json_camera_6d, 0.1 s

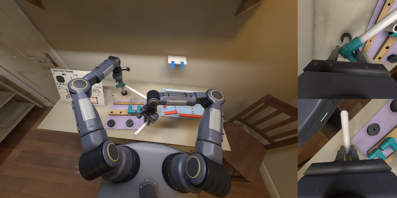R -14 158 664, -16 72 67, -73 -55 41, 20. L -244 -134 882, 1 58 81, 15 80 -58, 50. Base. Camera 776, 0 -59 -81
{"right": {"position": [-0.014, 0.158, 0.664], "rotation": [-0.659, 0.427, -0.619, -0.734, -0.545, 0.405], "gripper": 0.020}, "left": {"position": [-0.244, -0.134, 0.882], "rotation": [0.989, -0.123, 0.082, 0.148, 0.802, -0.579], "gripper": 0.050}, "base": [0.000, 0.000, 0.000]}

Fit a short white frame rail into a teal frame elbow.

{"right": {"position": [-0.049, 0.146, 0.662], "rotation": [-0.592, 0.467, -0.656, -0.791, -0.494, 0.361], "gripper": 0.000}, "left": {"position": [-0.244, -0.134, 0.881], "rotation": [0.989, -0.123, 0.082, 0.148, 0.802, -0.579], "gripper": 0.040}, "base": [0.000, 0.000, 0.000]}
